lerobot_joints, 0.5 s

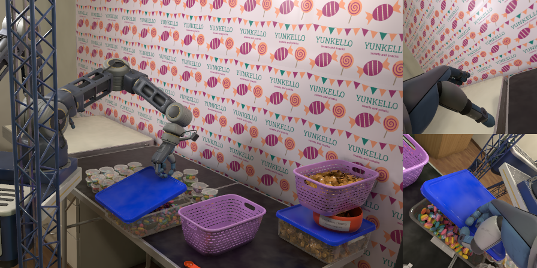R joints 19 72 -77 113 -132 -70 -69, 281 -521 134, 2 -23 -97, -70 69 -18, 2, tips 15 26 91, 16 44 91, 6 37 56, -8 36 49. L joints -22 40 -11 129 -17 -65 32, 719 -59 196, 44 -49 -75, -82 11 -56, 81, tips 13 11 103, 18 -89 104, 3 -89 105, -11 -90 102. Torso joints 486. Camera -1113 -718 688, 96 6 -27, 8 -99 7
{"right_j1.pos": 18.5, "right_j2.pos": 71.6, "right_j3.pos": -76.5, "right_j4.pos": 113.4, "right_j5.pos": -131.6, "right_j6.pos": -69.6, "right_j7.pos": -69.2, "right_grip.pos": 2, "right_thumb_x.pos": 14.9, "right_thumb_y.pos": 26.1, "right_thumb_z.pos": 90.6, "right_index_x.pos": 15.9, "right_index_y.pos": 44.0, "right_index_z.pos": 91.1, "right_middle_x.pos": 5.6, "right_middle_y.pos": 36.6, "right_middle_z.pos": 55.8, "right_ring_x.pos": -8.3, "right_ring_y.pos": 35.7, "right_ring_z.pos": 48.8, "left_j1.pos": -22.5, "left_j2.pos": 40.2, "left_j3.pos": -11.3, "left_j4.pos": 128.6, "left_j5.pos": -17.4, "left_j6.pos": -65.3, "left_j7.pos": 32.2, "left_grip.pos": 100, "left_thumb_x.pos": 12.7, "left_thumb_y.pos": 10.5, "left_thumb_z.pos": 103.2, "left_index_x.pos": 17.7, "left_index_y.pos": -89.0, "left_index_z.pos": 104.3, "left_middle_x.pos": 3.3, "left_middle_y.pos": -89.5, "left_middle_z.pos": 105.3, "left_ring_x.pos": -10.6, "left_ring_y.pos": -90.1, "left_ring_z.pos": 102.1, "t1.pos": 486.4}

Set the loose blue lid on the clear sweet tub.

{"right_j1.pos": 21.8, "right_j2.pos": 80.4, "right_j3.pos": -71.8, "right_j4.pos": 100.7, "right_j5.pos": -136.4, "right_j6.pos": -77.3, "right_j7.pos": -60.7, "right_grip.pos": 0, "right_thumb_x.pos": 15.4, "right_thumb_y.pos": 28.4, "right_thumb_z.pos": 89.6, "right_index_x.pos": 17.2, "right_index_y.pos": 39.5, "right_index_z.pos": 88.3, "right_middle_x.pos": 5.6, "right_middle_y.pos": 36.7, "right_middle_z.pos": 55.9, "right_ring_x.pos": -8.3, "right_ring_y.pos": 35.7, "right_ring_z.pos": 48.7, "left_j1.pos": -22.5, "left_j2.pos": 40.2, "left_j3.pos": -11.3, "left_j4.pos": 128.5, "left_j5.pos": -17.4, "left_j6.pos": -65.3, "left_j7.pos": 32.2, "left_grip.pos": 100, "left_thumb_x.pos": 12.6, "left_thumb_y.pos": 10.4, "left_thumb_z.pos": 103.6, "left_index_x.pos": 17.8, "left_index_y.pos": -89.0, "left_index_z.pos": 104.3, "left_middle_x.pos": 3.3, "left_middle_y.pos": -89.5, "left_middle_z.pos": 105.3, "left_ring_x.pos": -10.6, "left_ring_y.pos": -90.1, "left_ring_z.pos": 102.1, "t1.pos": 486.5}
